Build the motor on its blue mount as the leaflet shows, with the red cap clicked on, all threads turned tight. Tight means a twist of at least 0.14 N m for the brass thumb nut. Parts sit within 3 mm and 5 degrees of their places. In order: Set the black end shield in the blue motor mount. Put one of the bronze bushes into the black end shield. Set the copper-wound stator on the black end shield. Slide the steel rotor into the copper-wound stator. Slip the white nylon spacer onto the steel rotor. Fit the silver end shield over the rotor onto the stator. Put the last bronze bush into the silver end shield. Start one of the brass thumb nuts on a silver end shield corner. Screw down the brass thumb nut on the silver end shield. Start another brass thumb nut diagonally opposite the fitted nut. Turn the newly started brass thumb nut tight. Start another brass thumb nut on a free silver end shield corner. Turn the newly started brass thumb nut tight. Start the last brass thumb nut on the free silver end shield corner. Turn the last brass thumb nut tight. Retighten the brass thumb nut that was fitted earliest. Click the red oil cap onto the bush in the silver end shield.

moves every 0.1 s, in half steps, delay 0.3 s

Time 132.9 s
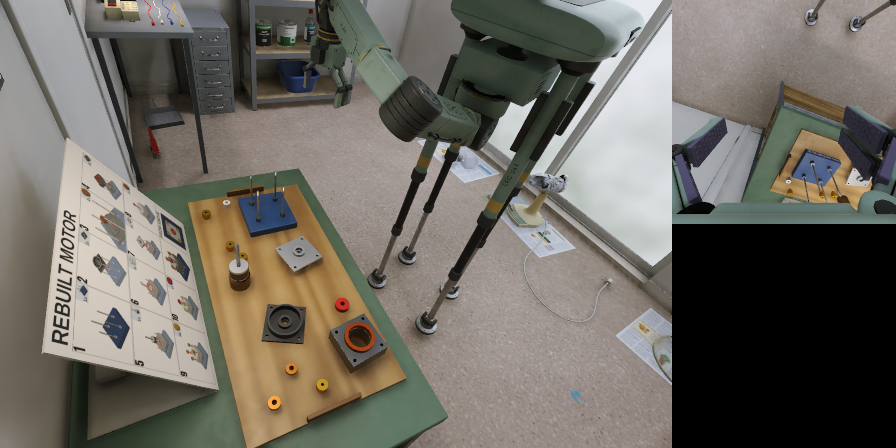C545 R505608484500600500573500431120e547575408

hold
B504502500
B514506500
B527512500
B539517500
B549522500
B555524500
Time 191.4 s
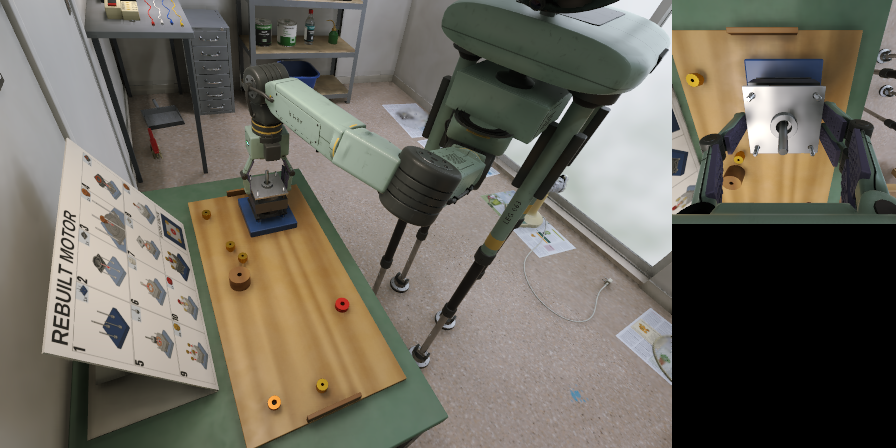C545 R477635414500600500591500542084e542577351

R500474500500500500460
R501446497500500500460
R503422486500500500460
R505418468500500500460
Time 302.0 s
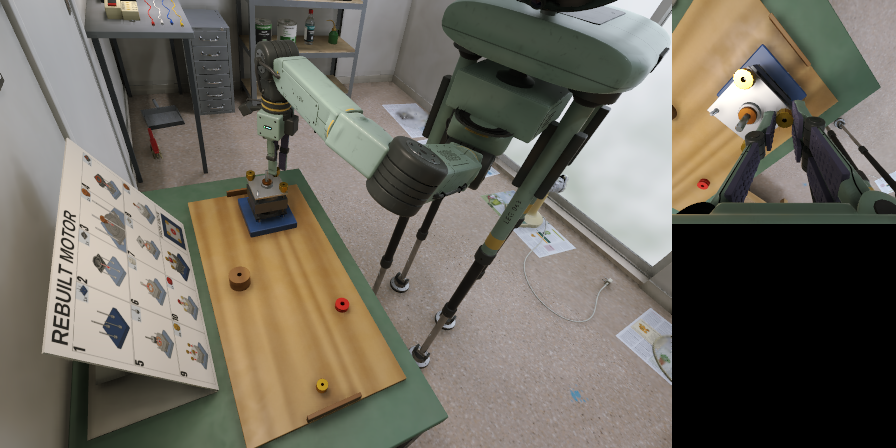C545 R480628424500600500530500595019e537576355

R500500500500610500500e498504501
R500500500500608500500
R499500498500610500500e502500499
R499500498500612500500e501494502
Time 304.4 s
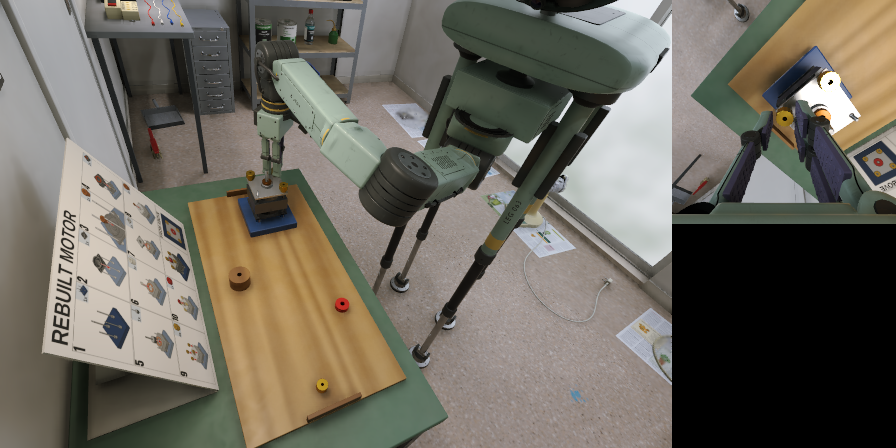C545 R480628424500600500480500402026e535581354

R500500500500388500500e506488501
R500500500500388500500e500500500
R500500500500386500500e499506498
R500500500500388500500
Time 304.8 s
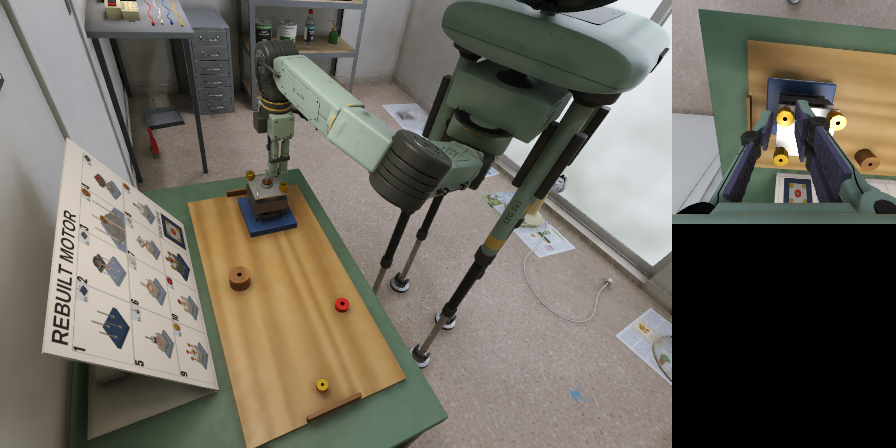C545 R480627424500600500558500418026e538574355

R500500500500388500500e499504498
R499500498500388500500
R500502500501388502500e501504497
R500500500500388500500e502504496
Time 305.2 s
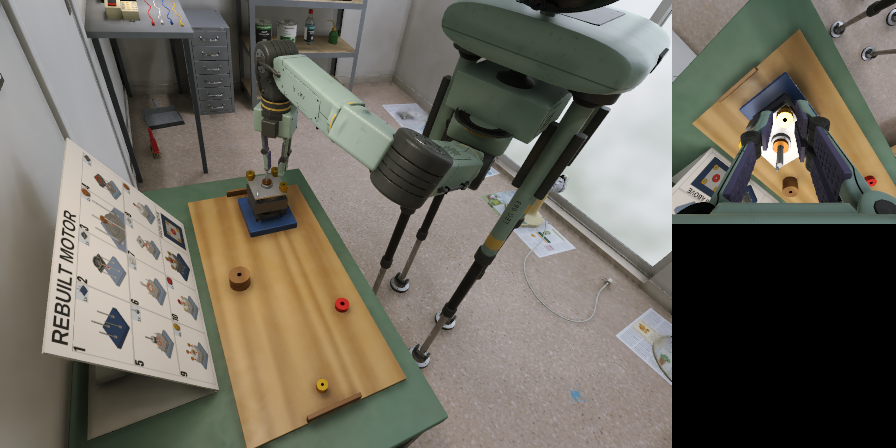C545 R480628424500600500599500488026e538573356

R500500500500388500500e498510497
R499500498500390500500e500502500
R500500500500394500500
R500500500500434500500
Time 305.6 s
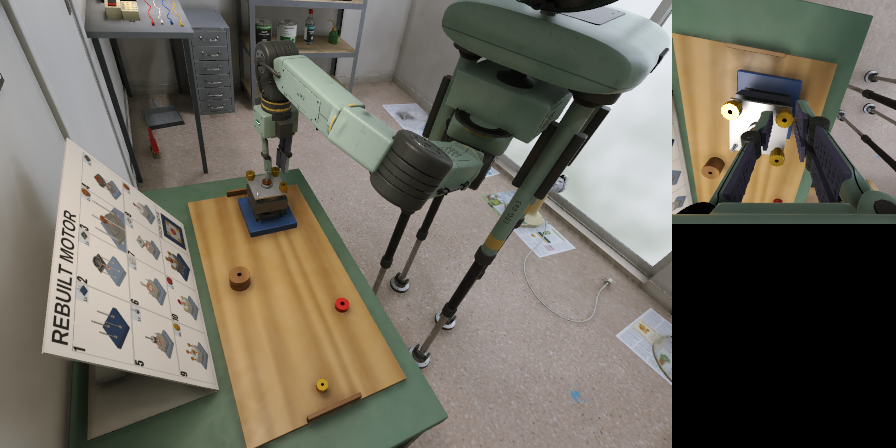C545 R480628424500600500582500557026e538574355

R500498500500474500500
hold
hold
R500500500500502500474
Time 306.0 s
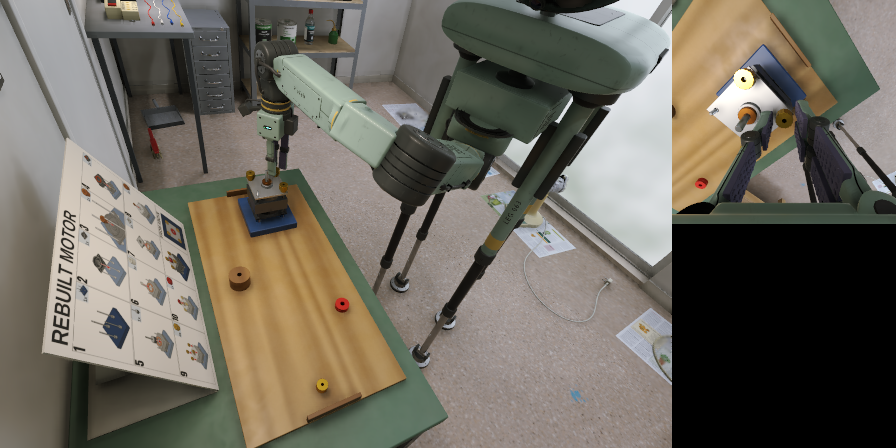C545 R480628424500600500527500596026e539572356

hold
hold
hold
hold
hold
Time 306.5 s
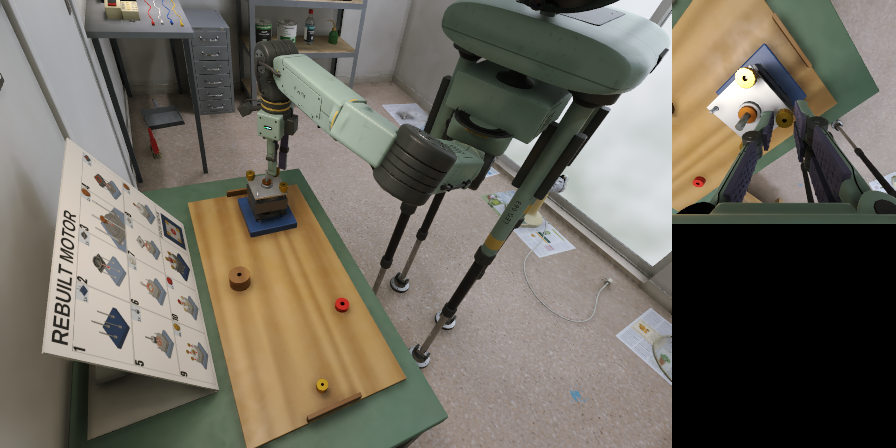C545 R480627424500600500526500596023e539572356

R500500500500508500500
R500500500500548500500
R500500500500592500500
R500500500500614500500
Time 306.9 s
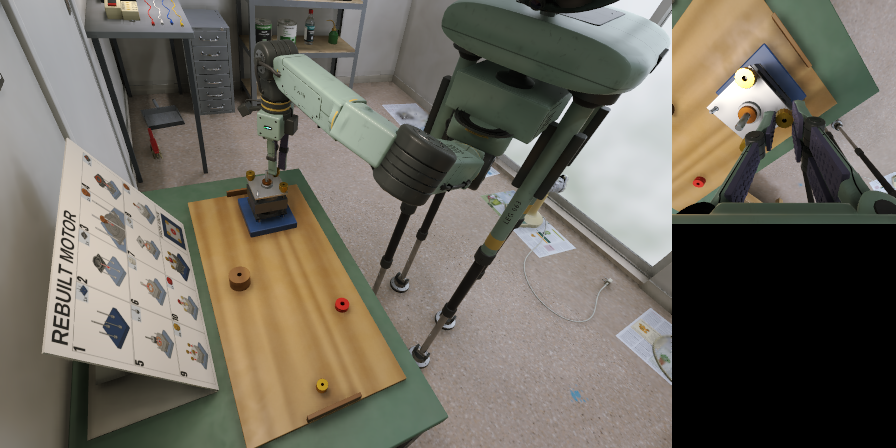C545 R480628424500600500527500596019e539572356

R500500500500618500500
R500500500500622500500
R498500501500618500500
R498500501500618500500e497506499
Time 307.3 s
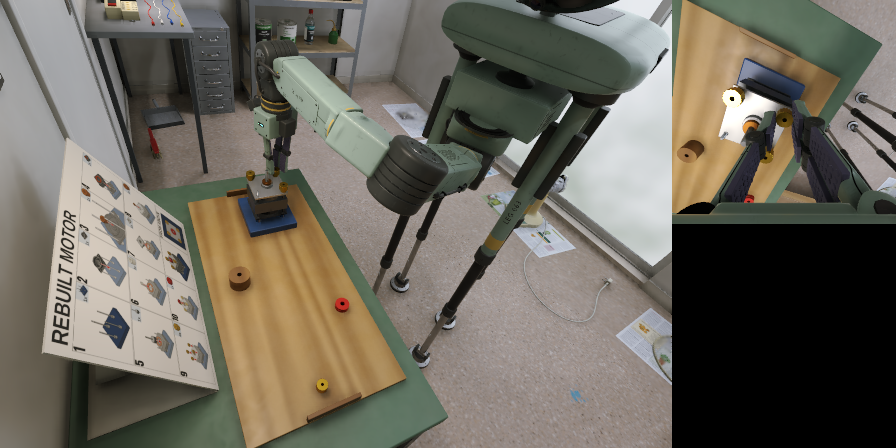C545 R480628424500600500565500576018e537577355

R497500499500618500500
R499500498500602500500
R497500499500584500500e503492501
R498500501500574500500
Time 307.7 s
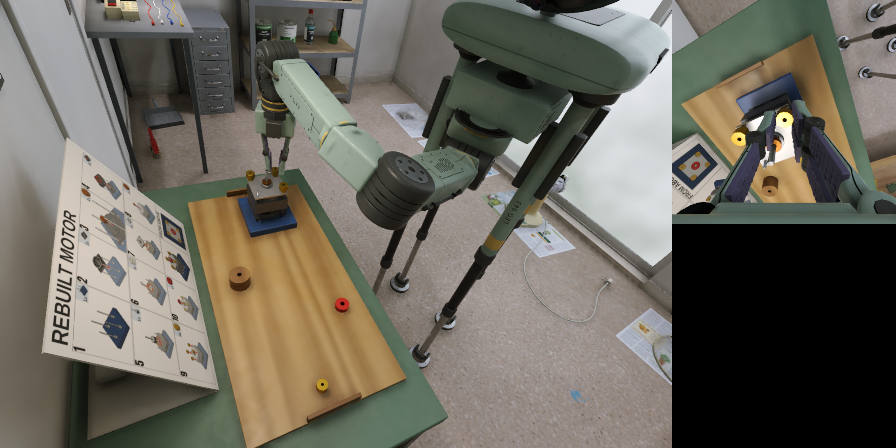C545 R480628424500600500600500499018e535583354

R498500501500572500500
R498500501500570500500e497508499
R498500501501570502500e506484501
R497500499501570502500
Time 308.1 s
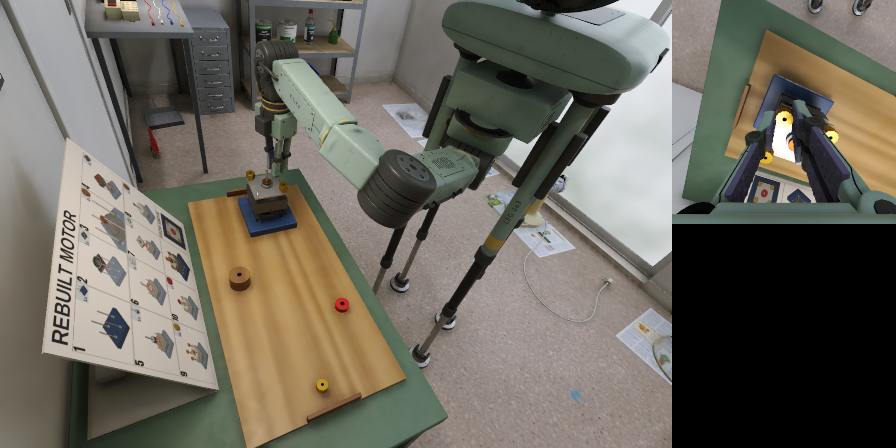C545 R480628424500600500575500434019e535583354

R498500501501572502500
R498500501500572500500
R498500501498572501500e501492502
R498500501500572500500e506482501
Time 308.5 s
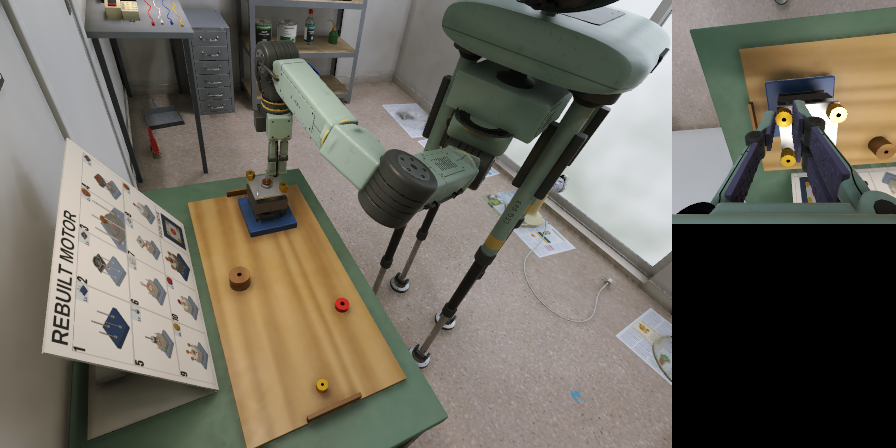C545 R481628424500600500534500406019e535583354

R498500501500566500500
R497500499500544500500
hold
hold
